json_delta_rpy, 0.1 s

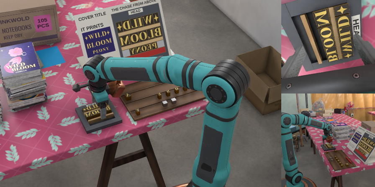R 502 256 53, 10 0 -100, 100 2 10, 90. Camera -857 647 1378, 69 -29 -66, -40 -92 -1

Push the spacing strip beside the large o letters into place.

{"arm": {"position": {"x": 2.9, "y": 2.0, "z": -4.0}, "rotation": {"roll": 0.5, "pitch": -0.6, "yaw": 0.0}}}
